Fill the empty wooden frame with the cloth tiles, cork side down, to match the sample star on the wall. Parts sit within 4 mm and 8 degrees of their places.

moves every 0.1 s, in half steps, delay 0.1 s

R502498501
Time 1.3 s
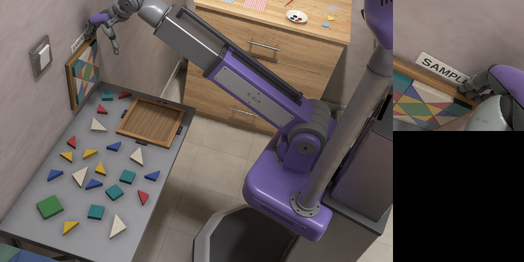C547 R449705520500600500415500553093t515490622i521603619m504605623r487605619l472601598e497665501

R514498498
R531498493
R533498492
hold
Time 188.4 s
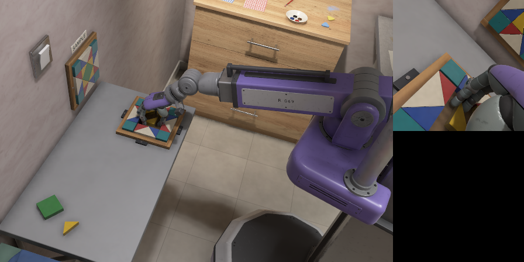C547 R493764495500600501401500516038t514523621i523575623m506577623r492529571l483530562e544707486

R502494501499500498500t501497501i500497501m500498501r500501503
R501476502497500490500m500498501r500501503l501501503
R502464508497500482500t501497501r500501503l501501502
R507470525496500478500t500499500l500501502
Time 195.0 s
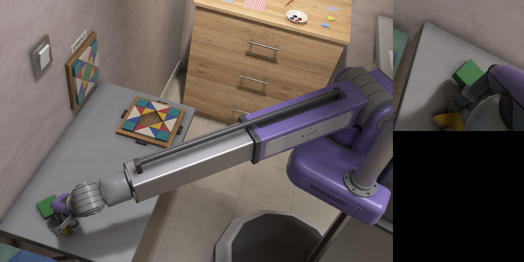C547 R443766393508599493425511565020t515529623i524563623m506564623r492531578l482532571e485709391

Rt502514495i499493498m499493497r500499496l502499496
Rr500499496l502500496
Rt502512496m500494498r500499496l502500496
Ri499492498r500499496l501499496
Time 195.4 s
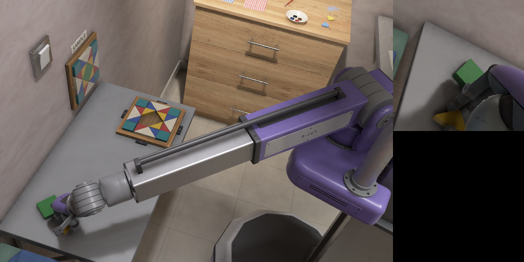C547 R443766393508599493425511565016t515532621i524563623m505563622r492530574l483531565e485709391

Rt501512496r500499496l501499496
R502488501
R501472502r500499496l500500497
R505460511500496500500
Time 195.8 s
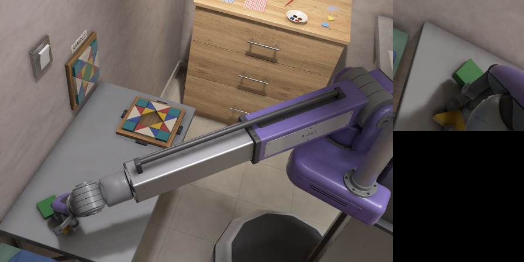C547 R443766393508599493425511565016t515532621i524562623m506563622r492529570l484530561e485708391

R514454527500490500500r500499496
R525460549498484501500r500500496l500501499
R534476573498476501500
R541494590501470502500
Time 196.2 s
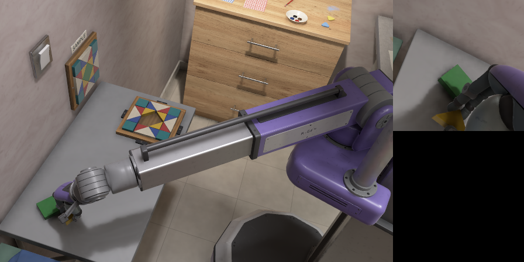C547 R445757399508599494421511560016t515532621i524562623m506563622r492528567l483530558e489701398

R547498603501466502500t502514495i498491498m500493497r500501497l501500500
R550498606500466500500t502516494i498490498m500492497
R548498609498466501500t502518493i498489497m500491496
R548498609499464502500m500491497
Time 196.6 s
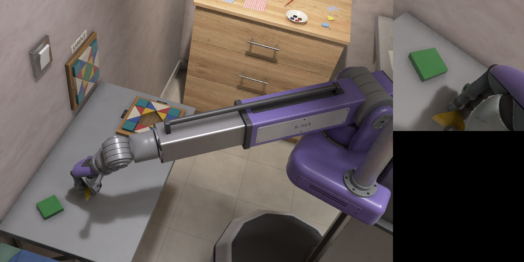C547 R454757419509599495409510540016t515532621i524562623m506563622r492529564l483531557e501700420

R550498608501464502500i498488497m500490497
R550498608500464500500
R548498609500464500500
R548498609500464500500
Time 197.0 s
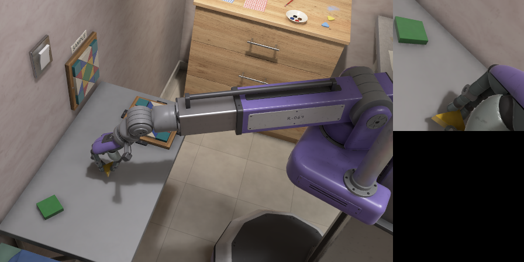C547 R465757441509600497402510515015t515532621i524561623m506563623r493529564l483531557e513700445

R550498606500464500500
R550498608500464500500
R550498608500464500500
R550498608500464500500
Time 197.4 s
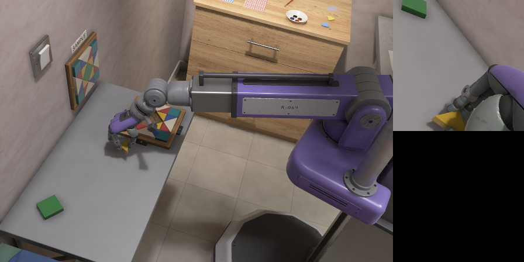C547 R475757464509600499401509489015t515531621i524561623m506562623r493529564l483531557e522700468

R548498607500464500500
R547498605500464500500
R543498596500466500500t503520493i497490497
R538502579500472500500
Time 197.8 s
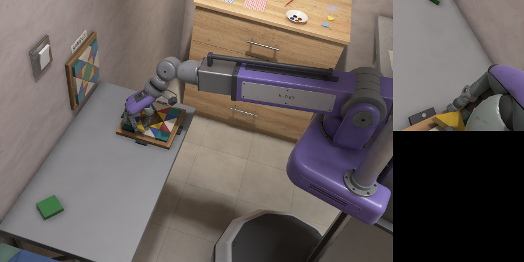C547 R483757483509600500406508467015t515531621i524561623m506562623r493529564l483531557e528700491

R527508557499482498500
R516508535499490498500
R507504517t502513496i499492498m500494497
R503500503500498500500
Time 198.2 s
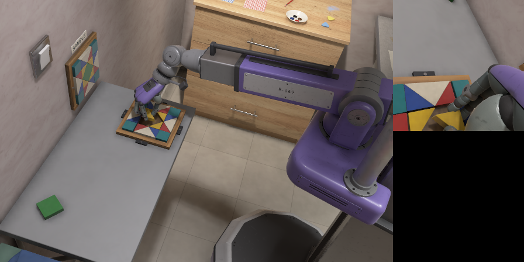C547 R490758498509600501413508451015t515532621i524562623m506562623r493529564l483531557e531702505

hold
hold
R500508500
R501518502501500502500
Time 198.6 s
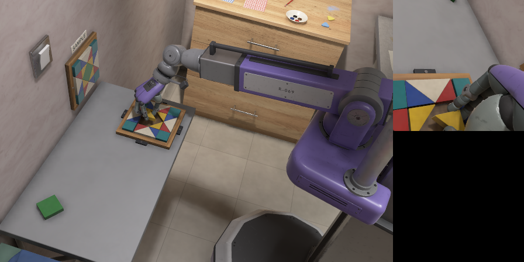C547 R490758499509600501414508450016t515531622i524562623m506563622r493529564l483531557e531702505

R501522502
R502520501t501510497i498494499m500496499
R502514499t500503499i499498499m500499499r500500499
R502508499t500499500i500501500m500501500r500500501l500501500
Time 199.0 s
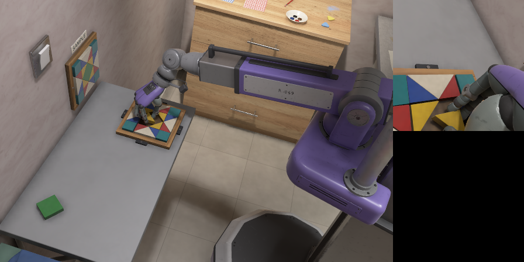C547 R490762499508600501414508450016t515531622i524562623m506563622r493529564l483531557e531705505

Rr499500500l499500500
R502500501t500499500i500501500m500501500r500500499l500499500
R502500501i500502500m500501500r500500499l500499500
Rt500497500i500504500m500503500l501500500
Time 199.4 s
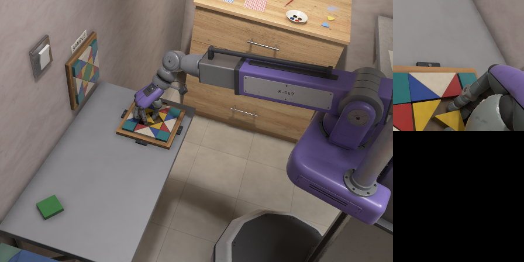C547 R490764499508600501414508450019t515530622i524563623m506564622r492529565l483531556e531707505

Rt500496500i500508500m500506500r500500503l501500503
Ri500505500m500505500l500501508
Ri500502500m500503500r499501509l500500507
R502496501497500505500l499501509
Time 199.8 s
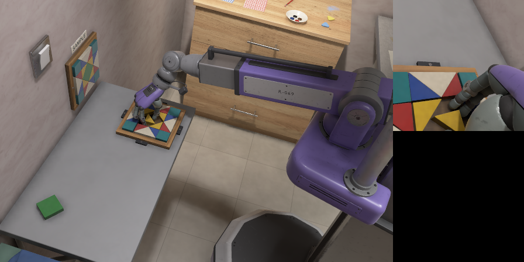C547 R490764499508600501414508450028t515526622i524570623m506569622r493529567l483530559e531707505

R502494501494500514500
R505494503490502522500r499501503l500501505
R507494504488502524500r500501503l500502504
R507494504488500524500r500501503l500501502
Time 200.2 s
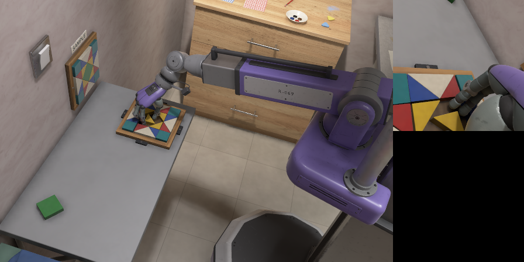C547 R490764499500600497413498450029t515525622i524569623m506570622r492530575l482531567e535708507

R507494502490500524500r500501502l500501502
R507494502490500524500l500500502
R507494502488500522500
R499496498490500517500
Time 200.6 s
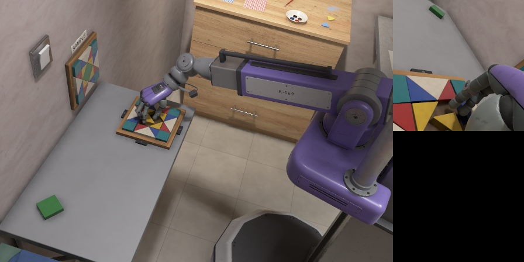C547 R490762499483598490415480451029t515525622i524569623m506570622r492531578l482532570e542712509

R485498492
R475498484
R472498483
R480498487
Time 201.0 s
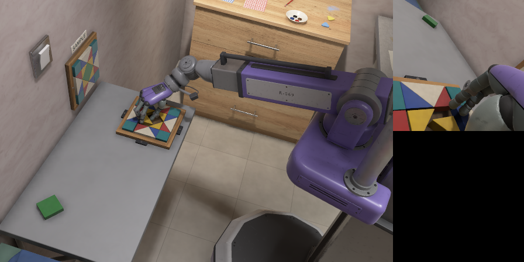C547 R487762497475596486417471452029t515525622i524569623m506570622r491531578l481532571e542715509

R487498491
R493498496
hold
hold
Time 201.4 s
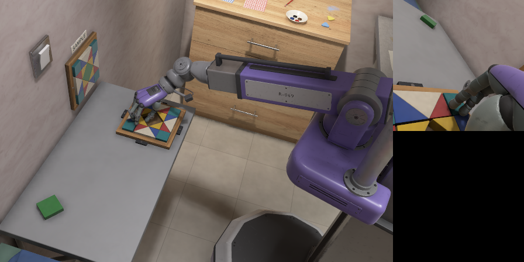C547 R484762495475596486417472452029t515525622i524569623m506570622r491531578l481532571e539715508

hold
R504482501
R506466500t500498500i500502500m500502500
R497462488t500495500i500506500m500505500
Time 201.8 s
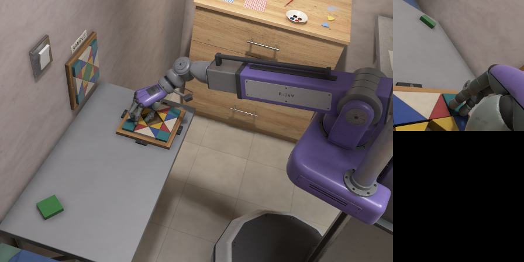C547 R484761495475596486417471452029t515525622i524569623m506570622r491531578l481532571e539714508

R483466472501498498500t500491500i500509500m500508500
R468478449503496495500t500489500i500511500m500510500
R457492431505496494500t500488500i500511500m500511500
R447498420505496494500t500489500i500511500m500512500
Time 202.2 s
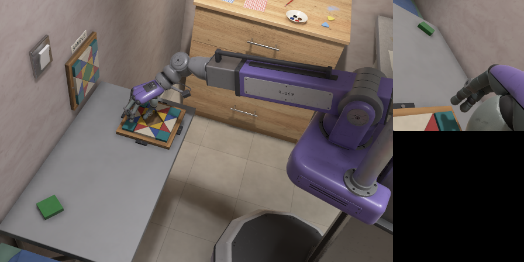C547 R481755489477596487417474451045t515518622i524578623m506577623r491531578l481532571e535708503

R443498412504496493500t500492500
R443498410504496493500
R443496410504496493500m500501500
R443496410504496493500
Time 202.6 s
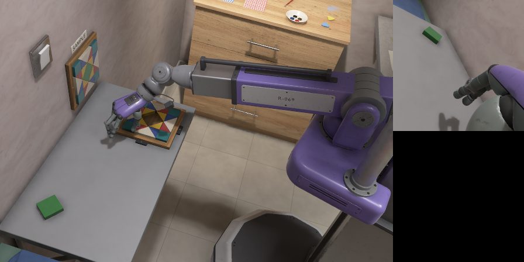C547 R469755472483598490417480448067t515507622i524589623m506589623r491531578l481532571e522706488

R443496410504496493500
R445498412504496493500
R445498412507496494500
R443496410507496494500
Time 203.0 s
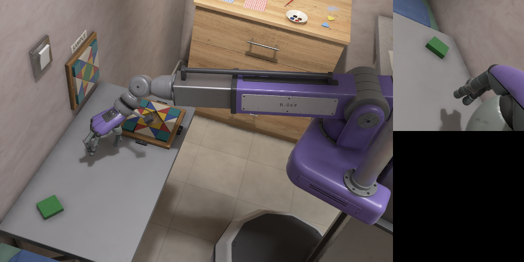C547 R457755453490599493418488445068t515506622i524589623m506589623r491531578l481532571e507704472

R443496410504496493500
R443498410504496493500
R443498410505494494500
R443496410505494494500
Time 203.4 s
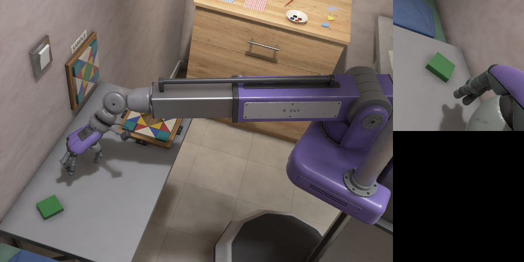C547 R446755437495600496419494442068t515506622i524589623m506589623r491531578l481532571e492702455

R445498412504496493500
R449504419505496494500
R455510430505496494500
R465512446503498497500
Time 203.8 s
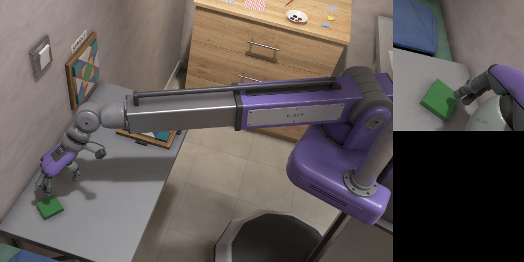C547 R433755416501600501421501439068t515506622i524589623m506589623r491531578l481532571e477701439

R479510462501498498500
R491506482
R498500494500500500500
hold
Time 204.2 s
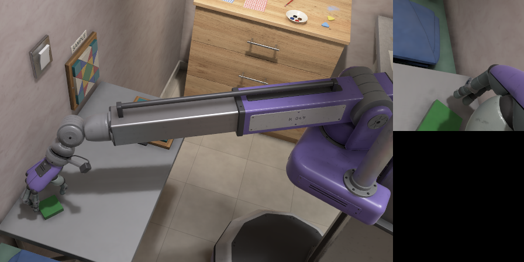C547 R427758408504600503422505438068t515506622i524589623m506589623r491531578l481532571e469703431

hold
R502498501
R502506501
R502520501
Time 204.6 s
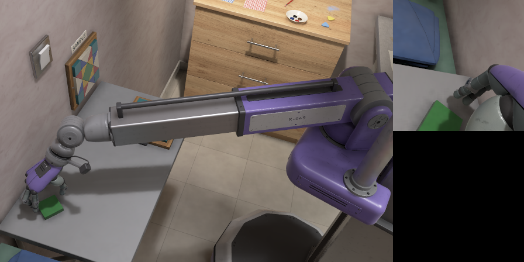C547 R427758408504600503422505438068t515506622i524589623m506589623r491531578l481532571e470703430

R502530501
R502530501
R502522501t500503500i500499500m500496500
R502514501t500507500i500495500m500493500
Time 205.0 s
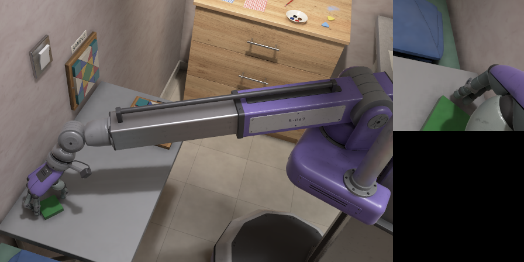C547 R427764408504600503422505438068t515506622i524589623m506589623r491531578l481532571e470708430

Rt500510500i500492500m500495500
R500500500t500503500i500496500m500495500
Rt500502500i500496500m500495500
R502498501t500495500i500501500
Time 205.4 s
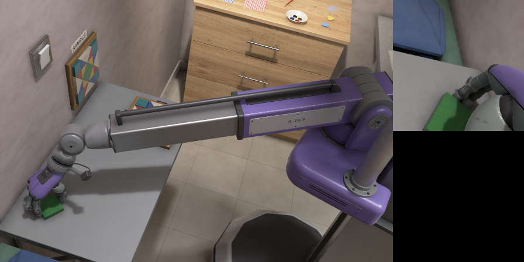C547 R427766408504600503422505438055t515513622i524583623m506583623r491531578l481532571e469710430

Rt500498500i499500500m501500500
Rt501508499i499496500m500498500r500499498l501500499
Rt501518498i499490500m500492499r500499496l502499496
Rt501522496i499488499m499489498
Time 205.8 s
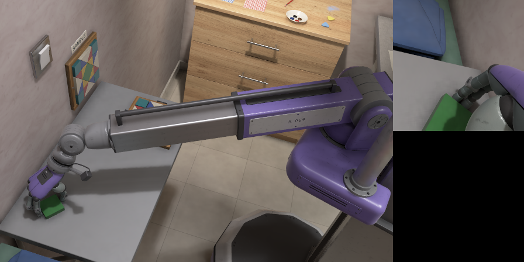C547 R427766408504600503422505438055t515511622i523582623m507581623r491531578l482532570e469710431

Rm500488497r500499496l502500496
Rt501521496i499488499m500487497r500499496l502500496
Rr500499496l501500496
Rr500499496l501499496
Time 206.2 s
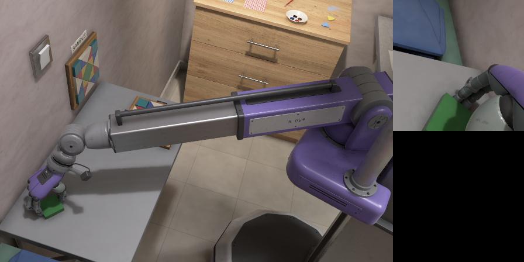C547 R427766408504600503422505438051t515514622i523579623m507579623r492530573l483531564e469710431

Rr500499496l501499496
Rr500499496l501500496
Rm499488497r500499496
R502494499r500499496
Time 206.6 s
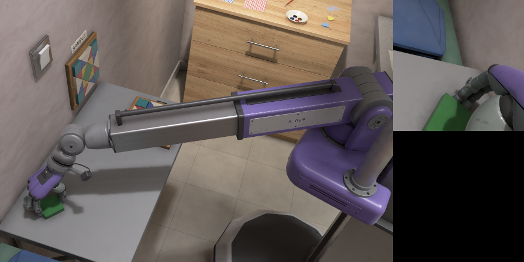C547 R427766408504600503422505438051t515513622i523579623m507579623r492529569l484530559e469710431

R502480499r500500496l500500498
R503464503
R513456517
R525454534500502500500i500489499r500500497
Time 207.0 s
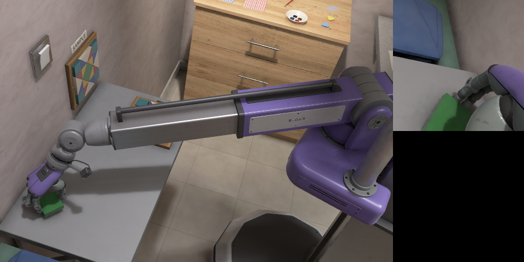C547 R427762408504600503422505438051t515513622i523579623m506579623r492528565l483530557e470707431

R541466555500504500500
R553484574500504500500
R563496586500504500500
R567498593500504500500
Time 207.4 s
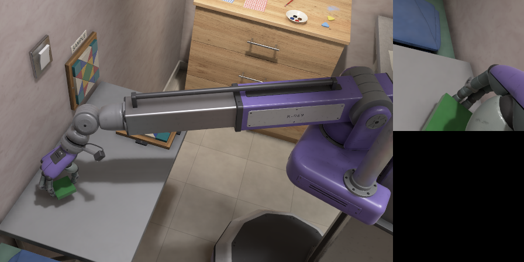C547 R434756418503600503420504440051t515513622i524579623m506579623r492528564l483530556e478702439

R569498594500504500500
R569498594501504498500
R567498595501504498500
R568498597500504500500
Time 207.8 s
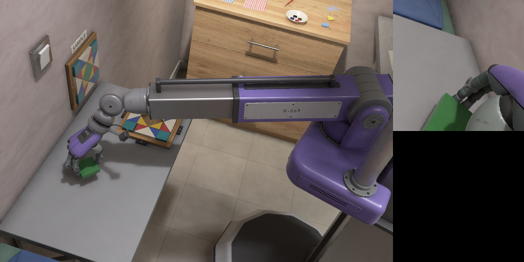C547 R450756440504600502418505442051t515513622i524579623m506579623r492528564l483530556e492701456

R567498595500504500500
R569498594501506498500
R567498595501506498500
R568498597
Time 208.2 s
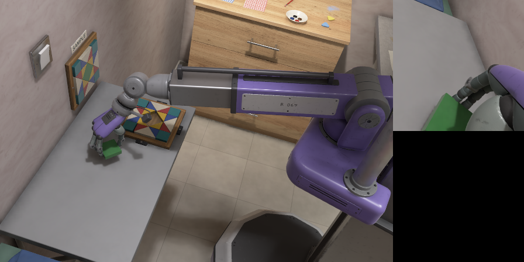C547 R464756460504600502416505445051t515513622i524579623m506579623r492528564l483530556e506701472

R570498596500504500500
R569498594502504499500
R567498595501504498500
R567498595501504498500
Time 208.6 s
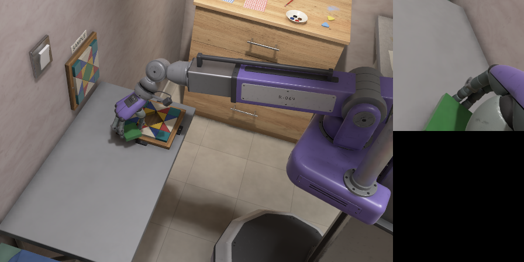C547 R476756477504600502415504448051t515513622i524579623m506579623r492528564l483530556e520701487

R563498588500504500500
R556500577500504500500
R542504559
R529508542501502498500
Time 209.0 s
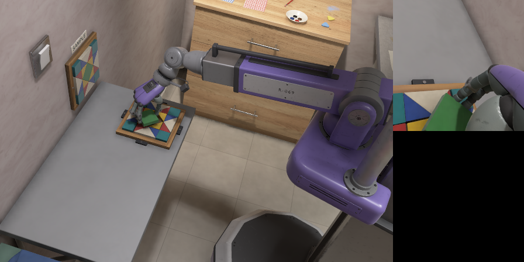C547 R490757497504600501413504450051t515513622i524579623m506579623r492528564l483530556e532701502

R514506521
R507502508t501522495i499490499m500489498
hold
hold
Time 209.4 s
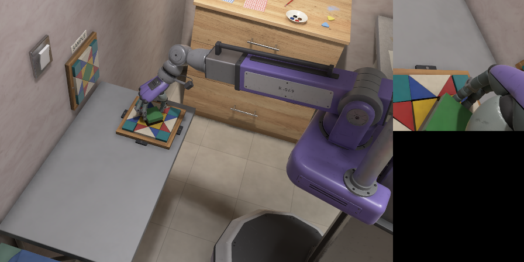C547 R493758500505600502413505451051t515513622i524579623m506579623r492528564l483530556e535702506

hold
R502504499502500501500
R502510499503500503500
R502510499
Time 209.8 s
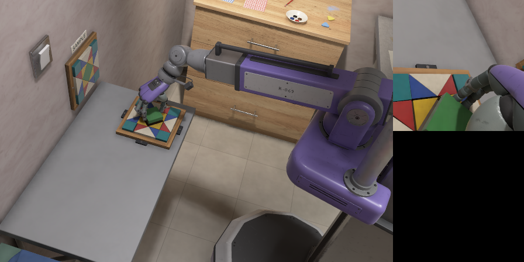C547 R493758501505600502413505451051t515514622i524580623m507580623r492528564l483530556e535702505

R502506501
R502504501
Rt501516497i499491499m500491498
R500502500t500505499i500497500m500497499r500500499
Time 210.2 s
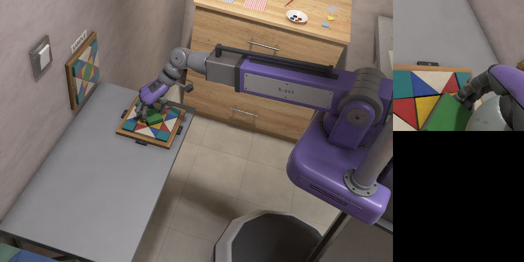C547 R493760501504600503413505451051t515514622i524580623m507580623r492528564l483530556e536704505

Rt500499500i500501500m500501500r500500501
Rr499500500
Rt500499500i500501500r500500499
Rt500499500m500501500r500500499
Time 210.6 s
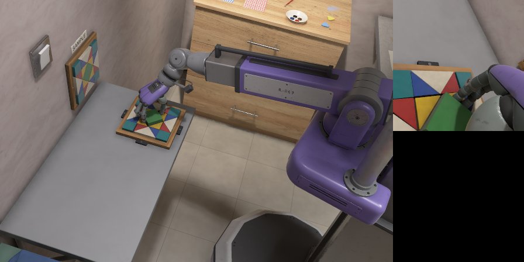C547 R493761500504600503413505451054t515512622i524581623m507581623r492528565l483530556e535704505

Rt500497500i500503500m500503500
Rt500494500i500506500m500507500r500500503l500500502
Rt500496500i500505500m500505500r500500505l499500508
Rt500498500r499502508l499500507
